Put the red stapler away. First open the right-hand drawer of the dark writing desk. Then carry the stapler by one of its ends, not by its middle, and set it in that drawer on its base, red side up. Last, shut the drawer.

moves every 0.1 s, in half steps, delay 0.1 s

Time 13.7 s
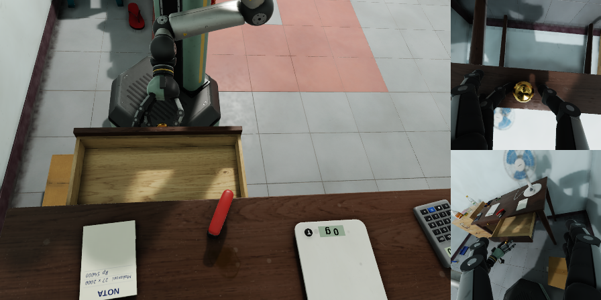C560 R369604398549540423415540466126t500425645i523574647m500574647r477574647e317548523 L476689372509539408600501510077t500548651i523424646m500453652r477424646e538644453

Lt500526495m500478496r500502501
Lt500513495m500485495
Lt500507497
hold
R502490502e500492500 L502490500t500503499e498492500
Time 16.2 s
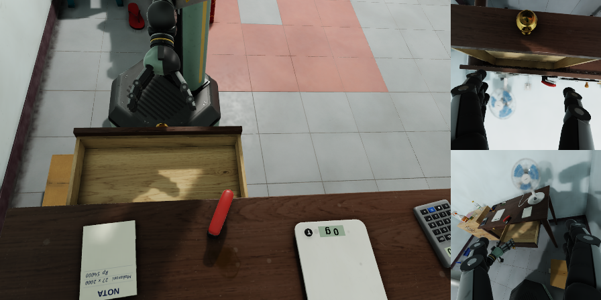C560 R369576397549540423415540466126t500425645i523574647m500574647r477574647e317521523 L479660368507543410600499507126t500574645i523428647m500428647r477428647e542614453

R504498501 L553464431523518497500t500490500i500510500m500510500r500510500e590432449
L553464429525520497500t500490500i500510500m500510500r500510500e602410419
L551466429523520499500t500491500i500511500m500510500r500510500e601388416
L545470438521518498500t500493500i500510500m500510500r500510500e586380430
L540474445519516498500t500494500i500511500m500511500r500511500e572370427
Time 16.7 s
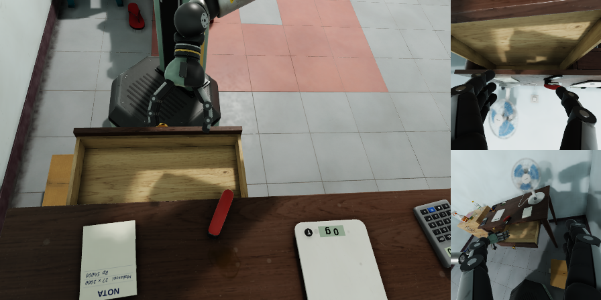C560 R370577397549540423415540466126t500425645i523574647m500574647r477574647e317521523 L493652349494561421599497490099t500561646i523444647m500444647r477444647e567589436

L537478450517514497500t500494500i500511500m500511500r500511500e551374429
L534480452517512497500t500493499i500511500m500511500r500511500e531402449
L537480448516512499500t500492499i500510500m500510500r500510500e517442479
L541480449516510499500t500491500i500504500m500505500r500504500e506476491
L546480444519512498500t500491500i500504500m500503500r500504500e499494485
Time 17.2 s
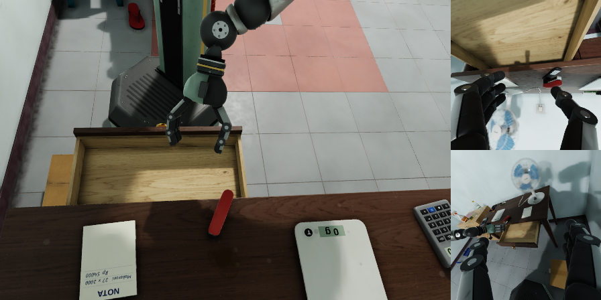C560 R369577397549540423415540466126t500425645i523574647m500574647r477574647e317521523 L503646334487572432598497478075t500551645i523458647m500459647r477458647e575567425

L555478432521516496500t500490500e491508474
L561476421524516495500t500497500i500504500m500504500r500504500e482522458
L559476422523516497500t500502500i500501500m500501500r500501500e475526444
L550478433521514498500t500500499e474520440
L538482453517510497500t500496500e476512446
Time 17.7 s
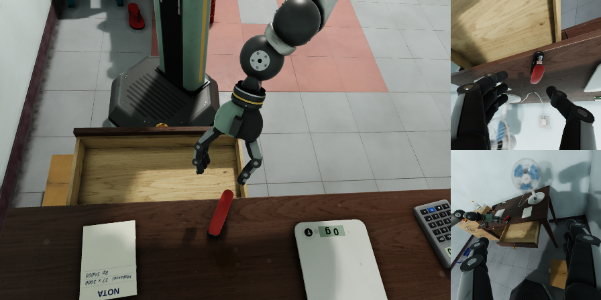C560 R370577397549540423415540466126t500425645i523574647m500574647r477574647e317521523 L517641315480584450593501464067t500546645i523461647m500461647r477461647e570572414

L524488472511506496500t500491499i500504499m500504499r500504499e482506460
L510492490t500499500i500499500m500499500r500500499
L502496500500502498500t500499500i500499500m500499500r500499500
hold
hold
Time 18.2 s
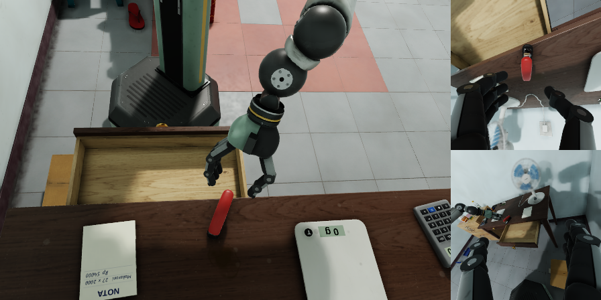C560 R370576397549540423415540466126t500425645i523574647m500574647r477574647e317521524 L521640311480587455592501461063t500542645i523461647m500461647r477461647e568573409

hold
L494512489500498502500t500497500i500503500m500503500r500503500
L489528475500496502500t500495500i500505500m500505500r500505500
L485540464502494502500t500495500m500505500r500505500
L482546458502492502500t500495500i500505500m500505500r500505500
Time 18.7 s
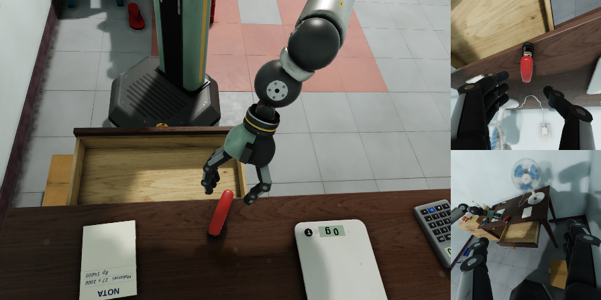C560 R370576397549540423415540466126t500425645i523574647m500574647r477574647e317521523 L519646306480587455593503464056t500538645i523464647m500464647r477464647e566572404

L484546460500494502500t500495500i500505500m500505500r500505500
L488542467t500495500i500505500m500505500r500505500
L489538473500498500500t500495500i500505500m500505500r500505500
L489536473t500495500i500506500m500505500r500506500
L490532478t500495500i500506500m500505500r500506500
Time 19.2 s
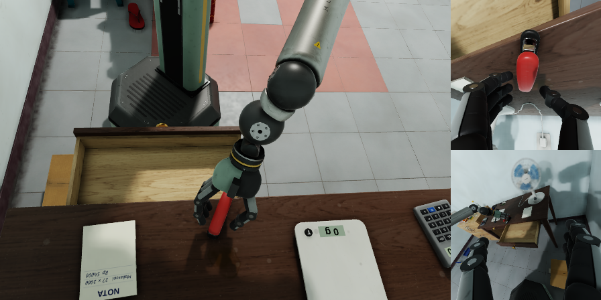C560 R370576397549540423415540466126t500425645i523574647m500574647r477574647e317521524 L515658295481587455594504467043t500532645i523471647m500471647r477471647e559572393

L491526482t500495500i500506500m500505500r500506500
L495514493t500495500i500506500m500505500r500506500
L498502500498500500500t500494500i500506500m500505500r500506500
Lt500494500i500506500m500505500r500506500
Lt500495500i500506500m500505500r500506500
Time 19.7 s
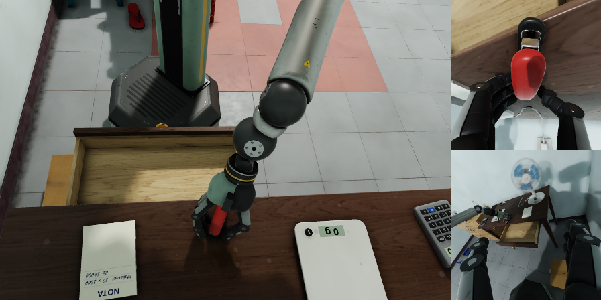C560 R370576397549540423415540466126t500425645i523574647m500574647r477574647e317521524 L514662293481587454594503467029t500525645i523480647m500478647r477480647e556574391

Lt500495500i500506500m500505500r500506500
Lt500495500i500506500m500505500r500506500
Lt500495500i500501500m500505500r500506500
Lt500499500m500505500r500506500
Li500499499m500501499r500506499
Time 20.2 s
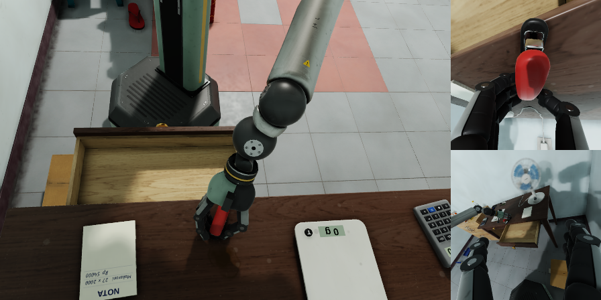C560 R370576397549540423415540466126t500425645i523574647m500574647r477574647e317521524 L514662293481587454594503467019t500520646i523484647m500484647r477489647e556574391

Lm500500499r500506499
Lt500500499r500506499
Lt500490496i500506498m500506498r500503498
Lt500481493i500511497m500512497r500506497
Lt500475489i500514495m500515495r500509495
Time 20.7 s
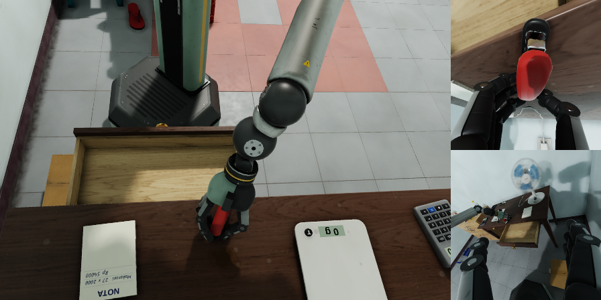C560 R370576397549540423415540466126t500425645i523574647m500574647r477574647e317521524 L514662293481587454594503467016t500518644i523485646m500484647r477496645e556574391

Lm500516494
Lt500479490i500514495m500517493r500505498
Lt500485493i500511496m500516494r500498501
Lt500486494m500515495r500496502
hold
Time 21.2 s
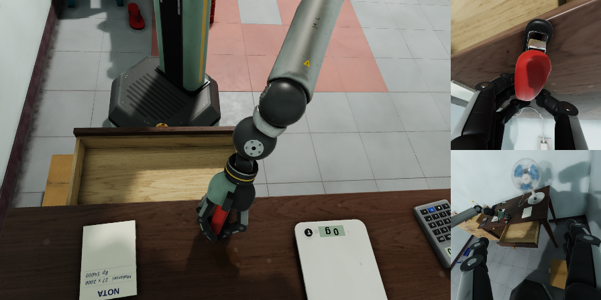C560 R370576397549540423415540466126t500425645i523574647m500574647r477574647e317521524 L514662293481587454594503467015t500516644i523486646m500484647r477501642e556574391

Lr500498501
Li500510496r500501500
hold
L501496504
hold
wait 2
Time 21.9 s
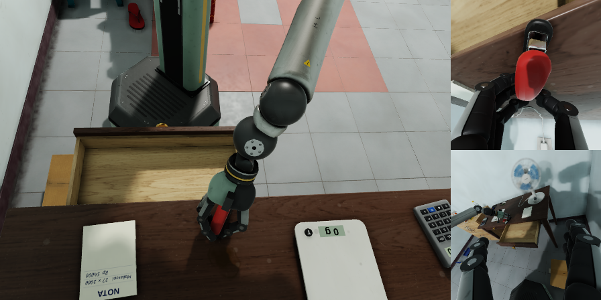C560 R370576397549540423415540466126t500425645i523574647m500574647r477574647e317521524 L514662293481587454594503467015t500516644i523486646m500484647r477500643e556574391

L499476504
L498454508
L497444516i500511496
L496448522
L497466516t500483493i500512495m500516494r500501499
L498486508t500481491i500514494m500518493r500502498
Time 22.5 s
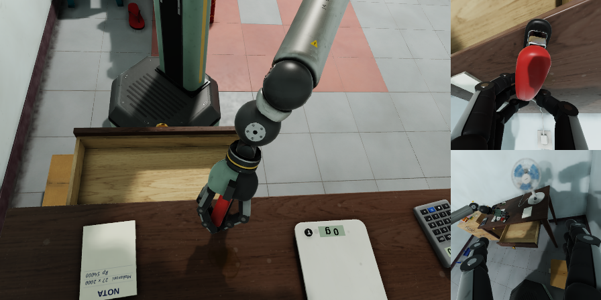C560 R370576397549540423415540466126t500425645i523574647m500574647r477574647e317521524 L513651295481587454594503467015t500516644i523485647m500484647r477501643e561568393

L499496504t500480491r500503498
Li500515494
L499496506m500519493
L493494525502494502500
L484494548503488507500
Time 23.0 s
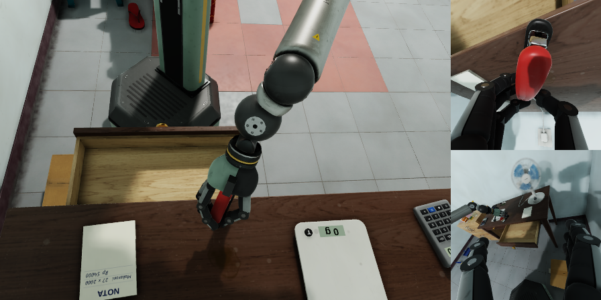C560 R370576397549540423415540466126t500425645i523574647m500574647r477574647e317521524 L513651296481587454594503467015t500516644i523486646m500484647r477503641e561569395

L477494573502482511500
L472494588503478513500
L471502590503474515500
L473518584503474515500
L479540563502484511500
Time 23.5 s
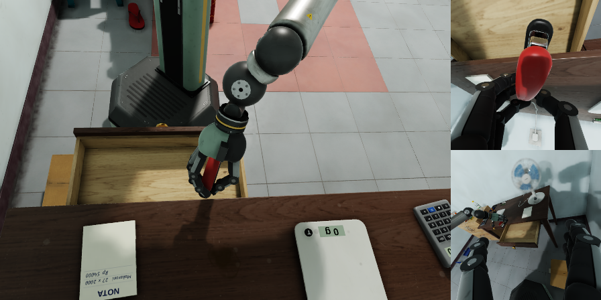C560 R370576397549540423415540466126t500425645i523574647m500574647r477574647e317521524 L506652317481586452598515487015t500516644i523486646m500484647r477503641e565581413

L486556540501494504500e496524528
L494566521e492520511
L498570508
L500572502
L500572502
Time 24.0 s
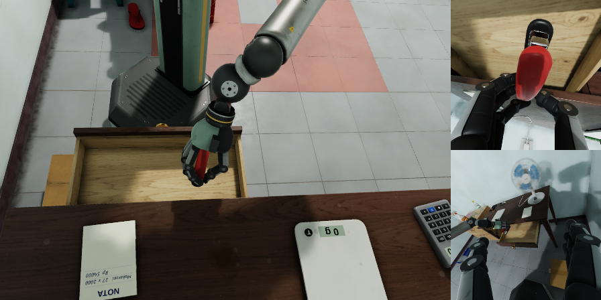C560 R370577397549540423415540466126t500425645i523574647m500574647r477574647e317521523 L504669324481585452598518492015t500516644i523486646m500484647r477503641e563588417

L499568504
L499560504
L502544502
L502526502
L500516502
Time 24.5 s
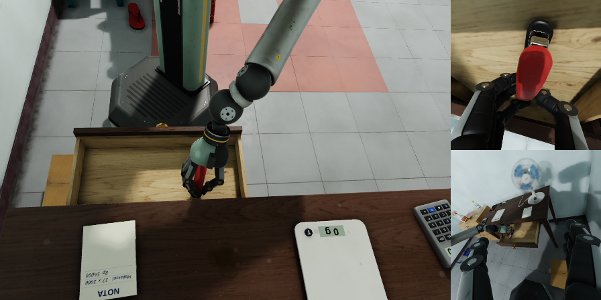C560 R370576397549540423415540466126t500425645i523574647m500574647r477574647e317521523 L504686324480585452598518492015t500516644i523486646m500484647r477503641e558595417

L499514504
L500506502t500481492m500520492
hold
hold
L502502502t500490496i500508497m500510496
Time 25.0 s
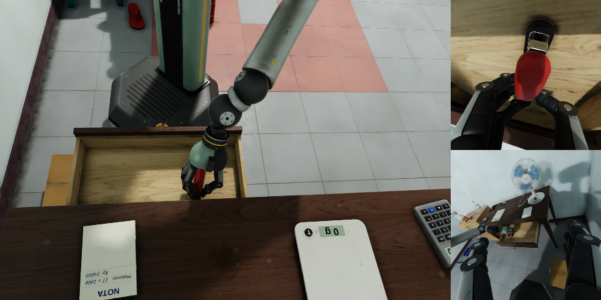C560 R369576397549540423415540466126t500425645i523574647m500574647r477574647e317521523 L503688324480585452598518492015t500516644i523486646m500484647r477503641e557596417

Lt500500499i500500501m500500501
Lt500501500i500499500m500499500r500499500
hold
Lt500501500i500500499m500500499r500498500
Lt500501500i500499499m500500499r500498500
Lt500505500i500495499m500496499r500493501
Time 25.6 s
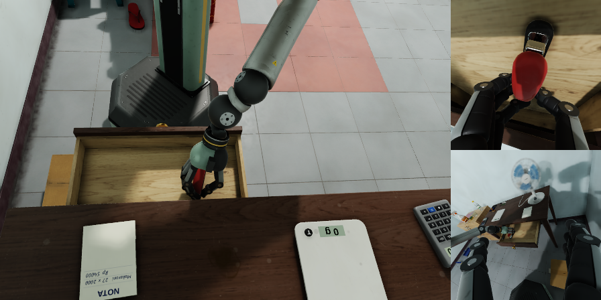C560 R369576397549540423415540466126t500425645i523574647m500574647r477574647e317521523 L504689324480586452598518492020t500518644i523484646m500481648r477502641e557596417

Lt500510501i500491500m500493499r500486503
Lt500512501i500489501m500489499r500468505
Lt500513500i500489500m500490499r500468503
Lt500513500i500489500m500490500r500476502
Lt500511500i500491500m500493500r500487501
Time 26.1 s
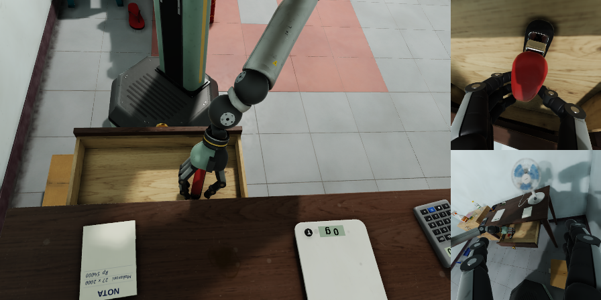C560 R370576397549540423415540466126t500425645i523574647m500574647r477574647e317521523 L504689324480586452598518492046t500532645i523470646m500469646r477469646e557596417

Lt500506500r500495501
Lt500502500
L500486502
L500468502
L502444502
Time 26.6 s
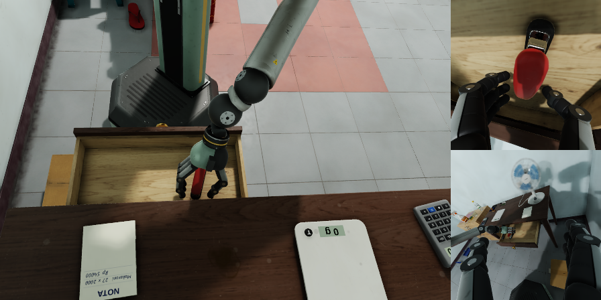C560 R370576397549540423415540466126t500425645i523574647m500574647r477574647e317521523 L504686324480586452598518492056t500538645i523465647m500464647r477464646e558595417

L502424502
L498418518498498500500
L497424544496494499500
L497448573494492501500
L496474591492490500500
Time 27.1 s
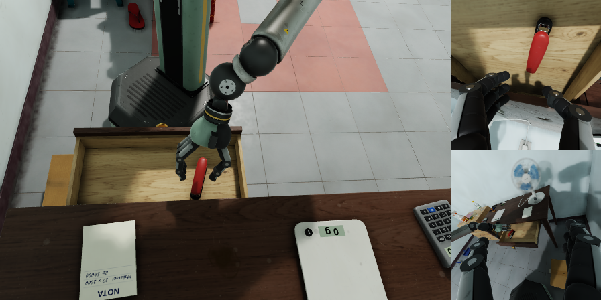C560 R370576397549540423415540466126t500425645i523574647m500574647r477574647e317521523 L503667333482584449598518495056t500538645i523465647m500464647r477464647e566587426

L494492599492488498500
L493500603492486498500
L493500603490488500500
L494500601490488500500
L496500601490486498500
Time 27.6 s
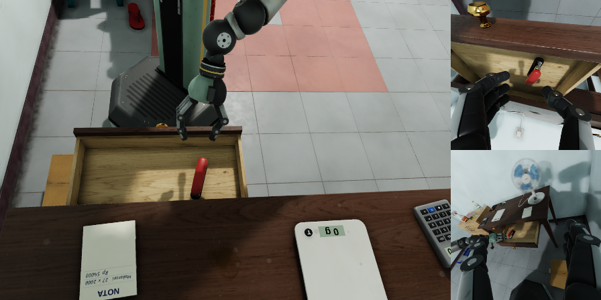C560 R369576397549540423415540466126t500425645i523574647m500574647r477574647e317521523 L501666360489580441598517505056t500538645i523465647m500464647r477464647e566587455

L496500601490486498500
L499508596490486498500
L499524587488484498500
L499550563488484498500
L501578525488486498500
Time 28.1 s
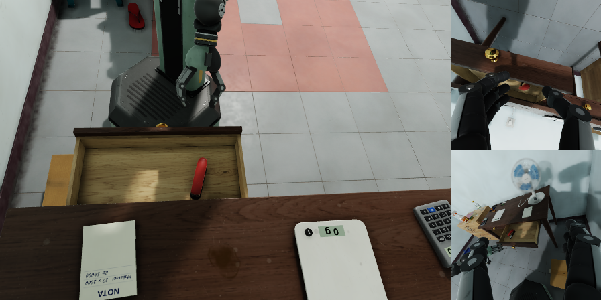C560 R369576398549540423415540466126t500425645i523574647m500574647r477574647e317521523 L500672384499575434597517517056t500538645i523464647m500464647r477464647e551591484

L501590496490488498500
L501584486492490500500
L503568484496490501500
L503548484498494500500
L502526488498496500500
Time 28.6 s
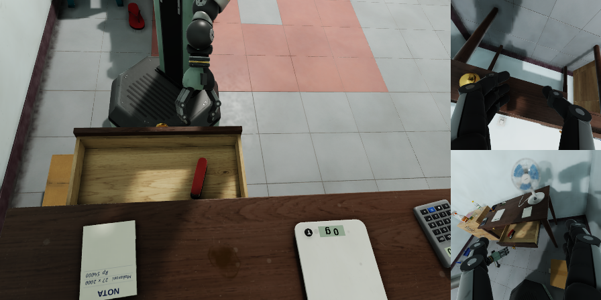C560 R369576397549540423415540466126t500425645i523574647m500574647r477574647e317521523 L501692381506570429595517525056t500538645i523464647m500464647r477464647e539604483

L503510495
hold
hold
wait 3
L500500498
hold
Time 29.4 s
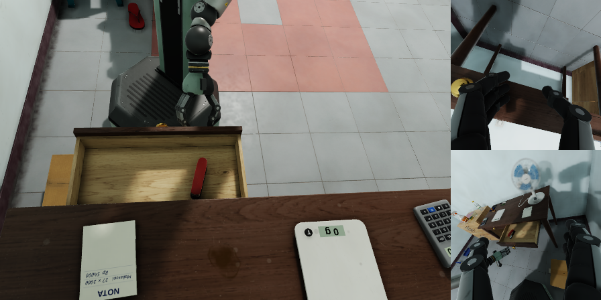C560 R369576397549540423415540466126t500425645i523574647m500574647r477574647e317521523 L501693380507570429595517526056t500538645i523464647m500464647r477464647e538605482

L502500498
hold
hold
L503500486498500500500
L504500470496500497500
L504498460496502497500
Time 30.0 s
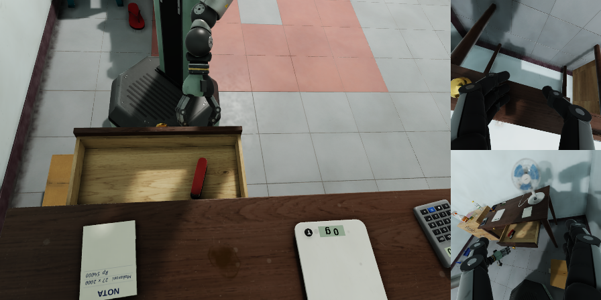C560 R369576397549540423415540466126t500425645i523574647m500574647r477574647e317521523 L501694377507569428595517525056t500538645i523464647m500464647r477465646e538606480

L508496453496502497500
L513496427495500497500
L514498409493498496500r500497502
L514498399493498496500r500496502
L513496395493498496500r500495503
